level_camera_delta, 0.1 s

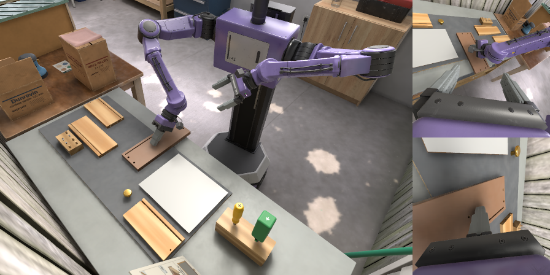R -201 822 714, -48 70 -53, -47 -72 -51, 0. L 71 601 767, -80 60 1, -19 -27 95, 94. Base. Camera 1624, 3 74 67, 100 -4 0

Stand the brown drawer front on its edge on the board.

R515506518501500499500 L499500499500500500500
